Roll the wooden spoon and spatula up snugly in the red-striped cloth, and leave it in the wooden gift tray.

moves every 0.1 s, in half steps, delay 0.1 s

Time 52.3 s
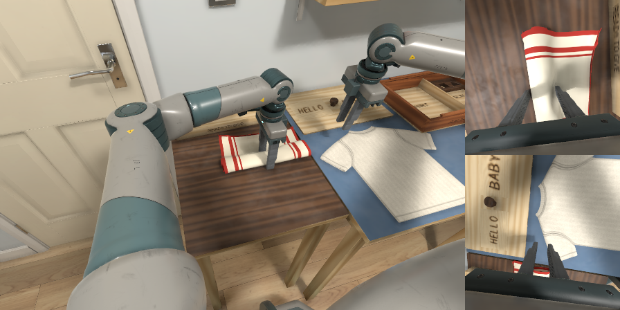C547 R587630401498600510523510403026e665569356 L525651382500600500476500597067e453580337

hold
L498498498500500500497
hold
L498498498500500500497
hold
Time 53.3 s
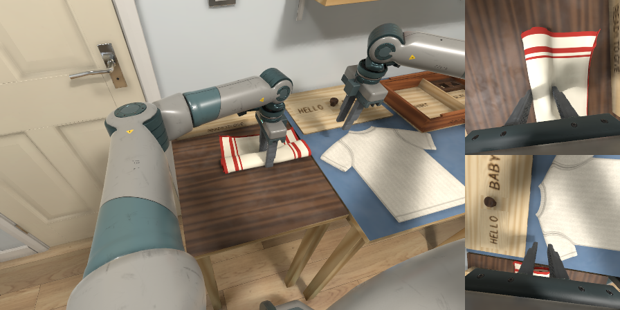C547 R587630401498600510523510403026e665569356 L525651382500600500476500597053e453580337

hold
L499498496500500500497
hold
L500498498500500500497
hold
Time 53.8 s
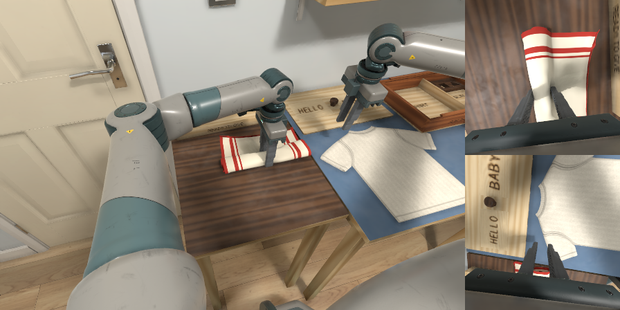C547 R587630401498600510523510403026e665569356 L525651382500600500476500597044e453580337

L498498498500500500497
L498498498
L498498498500500500497
hold
L498498498500500498497
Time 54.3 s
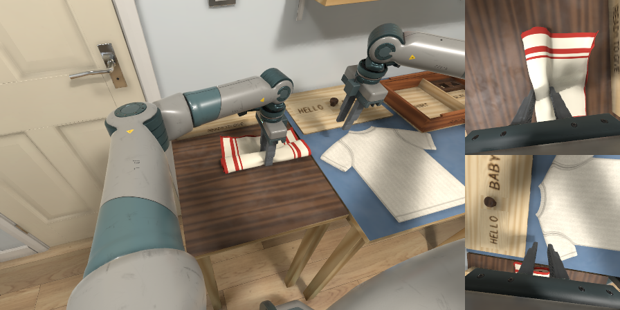C547 R587630401498600510523510403026e665569356 L525651382500600500476500597038e453580337

hold
L498498498500500500497
hold
L500498498500500500497
hold
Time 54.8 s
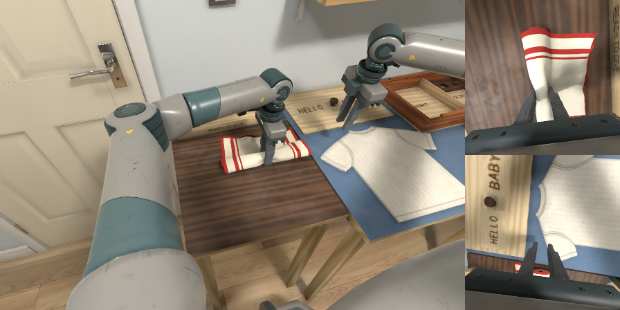C547 R587630401498600510523510403026e665569356 L525651382500600500476500597029e453580337

L498498498502500500497
hold
L498498498500500500497
hold
L500498498500500500497
